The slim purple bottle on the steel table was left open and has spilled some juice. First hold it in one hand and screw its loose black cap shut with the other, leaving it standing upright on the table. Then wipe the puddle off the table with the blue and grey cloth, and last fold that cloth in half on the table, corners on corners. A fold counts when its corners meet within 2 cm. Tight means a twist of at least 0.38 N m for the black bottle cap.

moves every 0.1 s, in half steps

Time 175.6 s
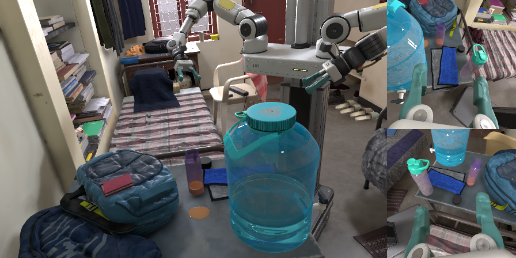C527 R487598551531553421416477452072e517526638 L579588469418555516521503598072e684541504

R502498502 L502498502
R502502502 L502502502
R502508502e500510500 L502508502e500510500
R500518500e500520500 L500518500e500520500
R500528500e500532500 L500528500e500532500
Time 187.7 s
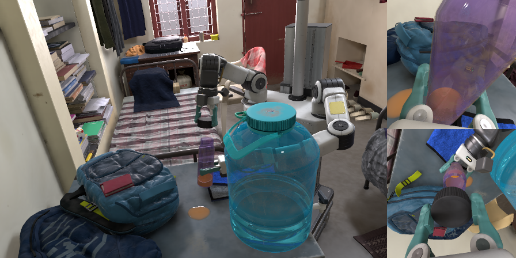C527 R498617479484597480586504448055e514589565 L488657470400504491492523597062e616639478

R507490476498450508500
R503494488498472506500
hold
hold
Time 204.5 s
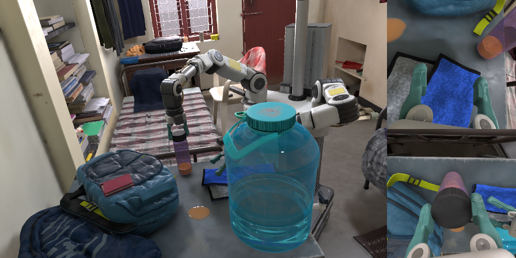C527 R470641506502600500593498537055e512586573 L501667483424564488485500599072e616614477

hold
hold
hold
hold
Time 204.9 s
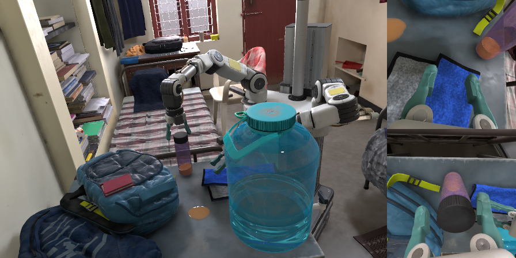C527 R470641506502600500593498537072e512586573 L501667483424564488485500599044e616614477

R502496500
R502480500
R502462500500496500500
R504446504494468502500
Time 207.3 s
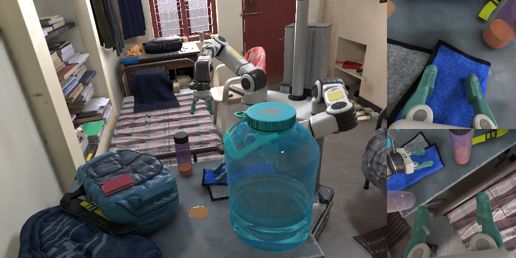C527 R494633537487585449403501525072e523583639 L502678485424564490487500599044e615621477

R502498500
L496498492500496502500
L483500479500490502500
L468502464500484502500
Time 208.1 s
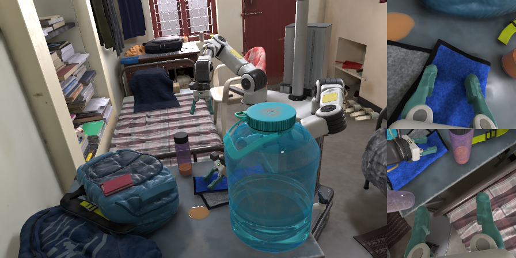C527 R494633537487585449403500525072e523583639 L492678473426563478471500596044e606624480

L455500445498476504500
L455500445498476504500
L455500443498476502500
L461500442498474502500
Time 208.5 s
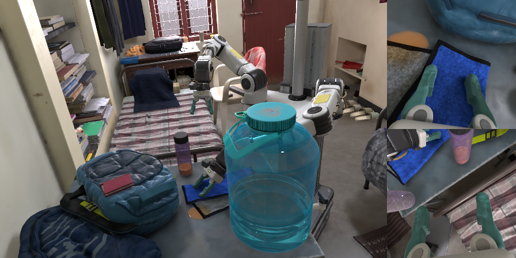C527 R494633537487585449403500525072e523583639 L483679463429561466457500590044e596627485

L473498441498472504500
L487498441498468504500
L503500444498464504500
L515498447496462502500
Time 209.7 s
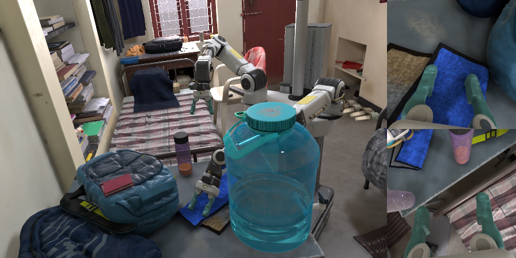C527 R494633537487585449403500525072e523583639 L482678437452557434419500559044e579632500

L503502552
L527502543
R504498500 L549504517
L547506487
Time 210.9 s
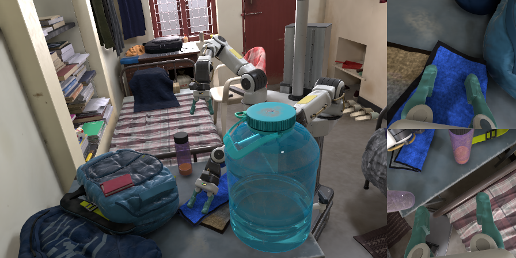C527 R494633537487585449403500525072e523583639 L483679441452557434419500559044e581631498

L531504514
L530504494
L521504477
L502504466
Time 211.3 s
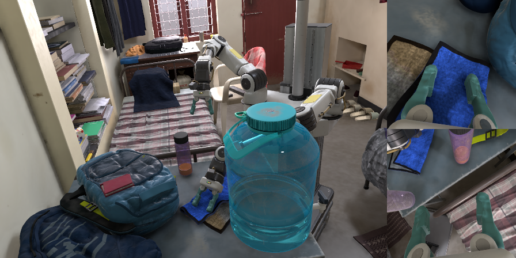C527 R494633537487585449403501525072e523583639 L487679442451557434419500559044e586629492

L482502463
L471502480
L469502514
L480500541
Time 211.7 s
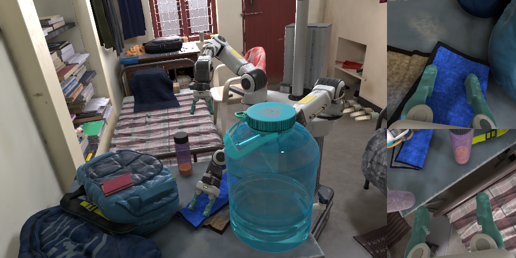C527 R494633537487585449403500525072e523583639 L483679437452557434419500559044e579632501

L501502554
L527504543
L547506517
L547506487
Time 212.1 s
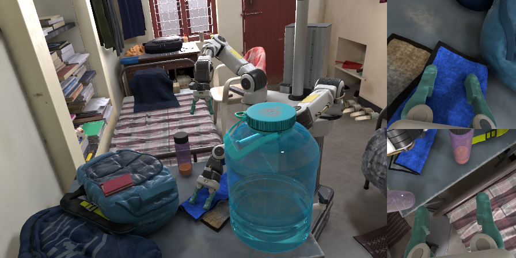C527 R494633537488585449403501525072e523583639 L485679445451557434419500559044e585628493

L532506460
L511504451
L502504466
hold
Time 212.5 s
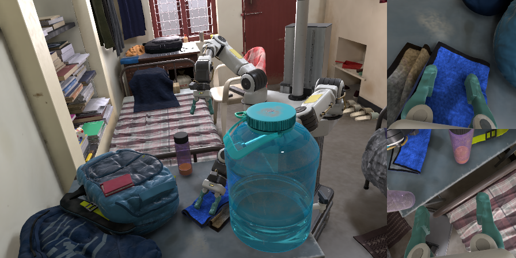C527 R494633537487585449403500525072e523583639 L489679438451557434419500559044e587628491

R502498500
L504504500
hold
hold
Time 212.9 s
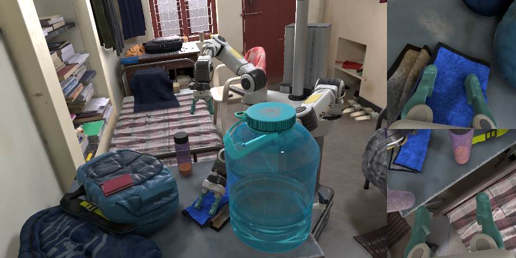C527 R494633537487585449403500525072e523583639 L489679438451557434419500559044e587628491

hold
L497504510502506500500
L489504525502516498500
L478504543502528498500
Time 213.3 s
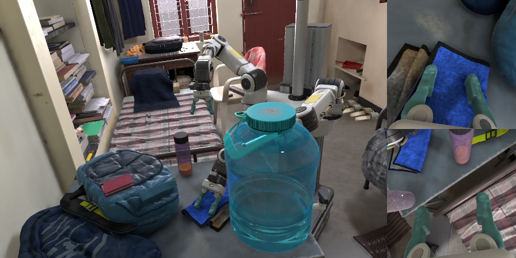C527 R494633537487585449403500525072e523583639 L488679438450557435420500560044e588628491

L471504558502538498500
L472504564504542498500
L476504568504546496500
L484504571504544496500
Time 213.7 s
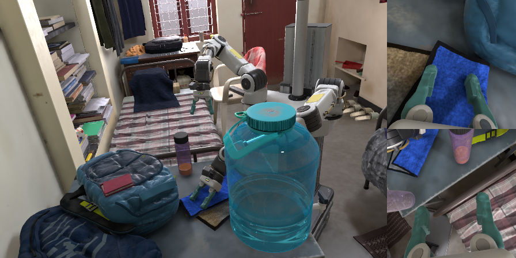C527 R494633537487585449403500525072e523583639 L482679450436559451439500579044e590627489

L494502572504540496500
L508502574504534496500
L520502573502532496500
L530504572502530496500
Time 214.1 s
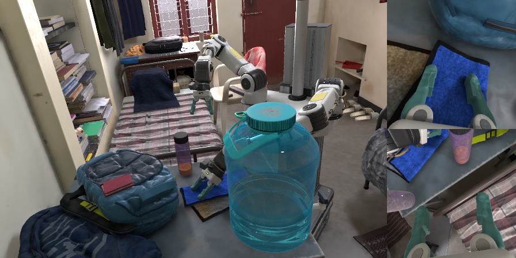C527 R494633537488585449403501525072e523583639 L483679463428561467459501591044e595624485

L532502572504530496500
L534502572504528496500
L534502572502528496500
L532502564502526496500
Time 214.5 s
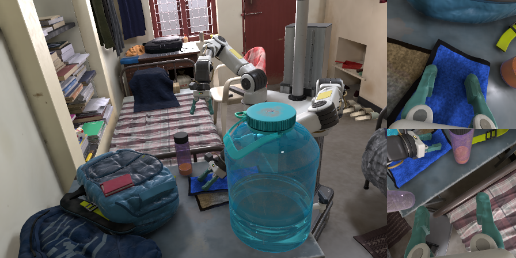C527 R494633537488585449403501525072e523583639 L489679476425563481476500597044e602620482

L527502555502522496500
L518502535502514498500
hold
hold
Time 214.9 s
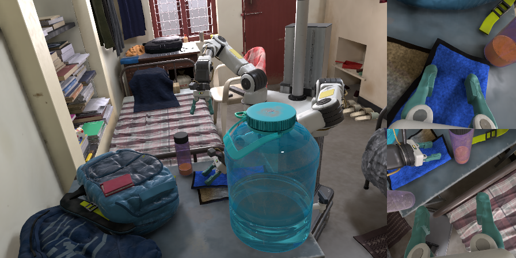C527 R494633537488585449403501525072e523583639 L492679483424564489485500599044e604618480

hold
L504482502
L508468504500502500490
L522464505500510500490
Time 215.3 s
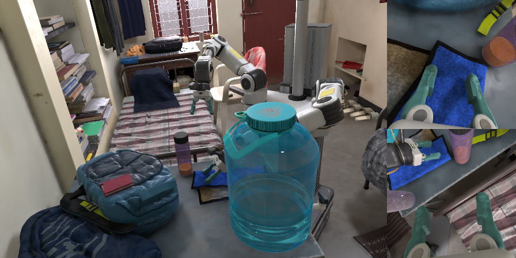C527 R494633537488585449403501525072e523583639 L492676483424564489486500599044e605616480

L536476506500520500494
L552488507502530500500
L558498507502534500500e546468491
L556500507500532500500
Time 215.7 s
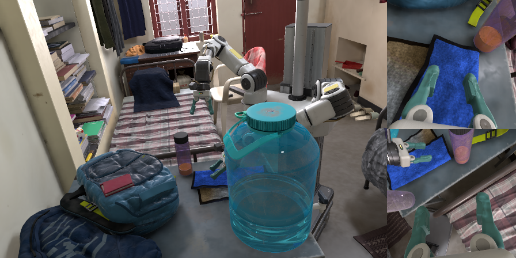C527 R494633537488585449403501525072e523583639 L500673484424565502502500600038e612608479

L548504507500528500500
L534510506500520500500
L524518505502512500500
L512524503500506500500
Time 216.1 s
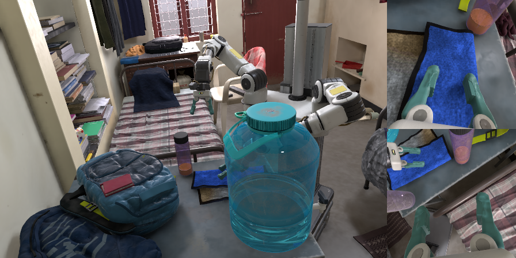C527 R494633537488585449403501525072e523583639 L507675485425565512516500599038e620613476

L506526504
L502518502
hold
hold
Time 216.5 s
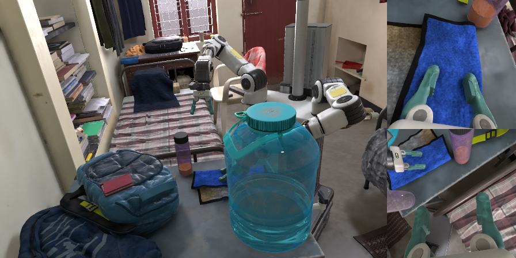C527 R494633537487585449403500525072e523583639 L508679485425564513517500599038e620615476

L500500498500498500500
L485502489500490500500
L471502478500480502500
L456502468500468502500
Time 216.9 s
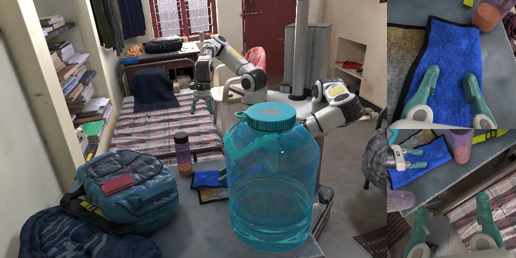C527 R495633537487585449403500525072e523583639 L505679483424564509511500599038e616613477

L452500463500462502500
L452500465500458502500
L458500466500456504500
L468500474498454504500
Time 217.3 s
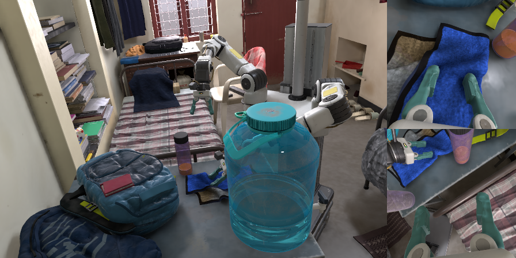C527 R494633537487585449403500525072e523583639 L497679477423563490486499599038e609616479

L477500479498454504500
L483500483498456504500
L487500483498456504500
L493500478498456504500
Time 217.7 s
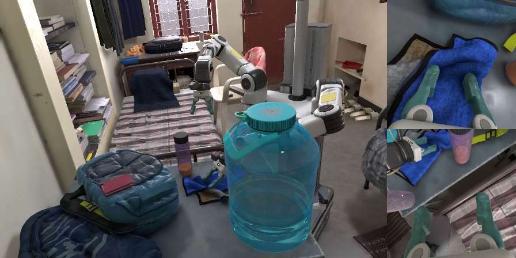C527 R494633537487585449403500525072e523583639 L493679473428561468459500591038e605624480

L494500472498456504500
L494500460496456502500
L493500452496456502500
L491500440496458502500
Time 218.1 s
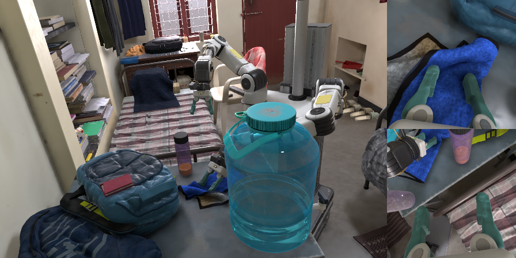C527 R494633537487585449403500525072e523583639 L491678467439560448436500576038e598627483

L488498433498462502500
L484498429498470502500
L482498427498478502500
L480498427498484502500
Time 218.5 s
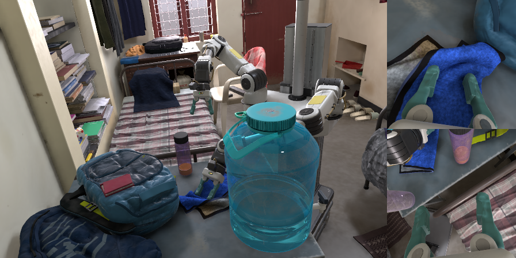C527 R494633537487585449403500525072e523583639 L488678454450558436421500562038e591629489

L478496431
L471496448498494502500
L466496464496498504500
L474496469
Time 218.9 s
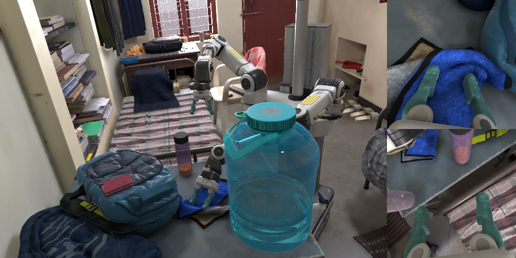C527 R494633537487585449403500525072e523583639 L483678443452557433419500558038e582632497

L492496462
L512496463
L526498470
L537498482
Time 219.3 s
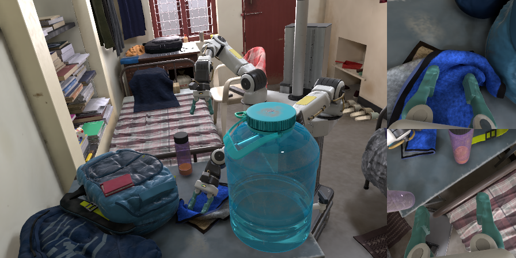C527 R494633537487585449403501525072e523583639 L483678437452557433419500558038e580633500

L542500494
L535502516
L520504537
L495502554
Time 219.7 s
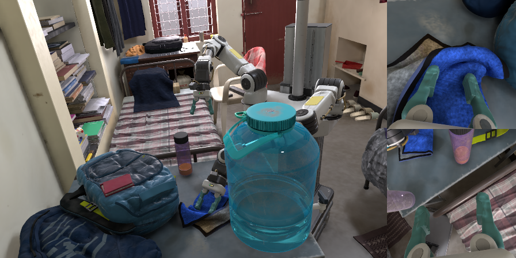C527 R494633537488585449403501525072e523583639 L489678439452556433419500558038e589631491

L475504554
L465504522
L469504482
L490502459
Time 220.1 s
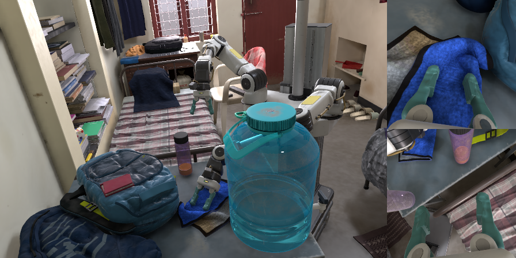C527 R494633537487585449403500525072e523583639 L484679443452556433419500558038e583632496

L510500459
L525500481
L527502508
L510502535
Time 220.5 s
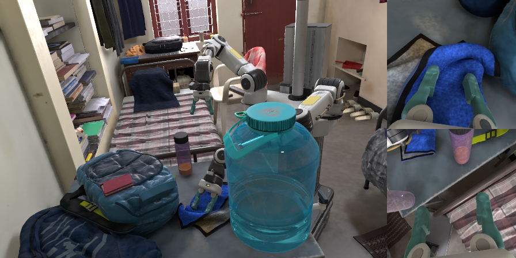C527 R494633537487585449403500525072e523583639 L486678439452556433419500558038e585631493

L489504547
L472504528
L466504498
L476502471
